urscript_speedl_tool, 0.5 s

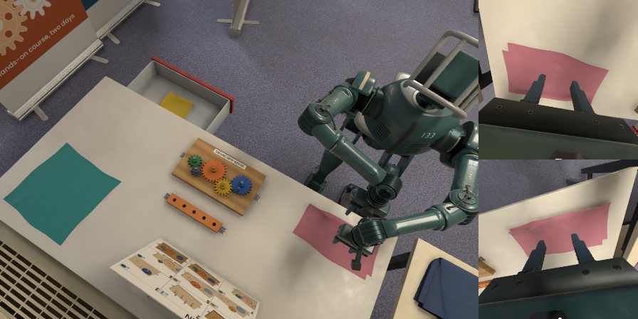R 476 1038 282, -10 98 -17, 85 -1 -53, 51. L 417 1042 182, -1 100 0, -85 -1 53, 49. Base. Camera 1955, 5 90 43, 100 -6 0

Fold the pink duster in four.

speedl(in_tool([0.002, -0.001, 0.043, -0.01, -0.04, -0.02]), a=5) # right
rq_move(137) # right
speedl(in_tool([-0.007, -0.001, 0.044, -0.01, -0.01, -0.02]), a=5) # left
rq_move(141) # left
set_base([0.000, 0.000, 0.000])
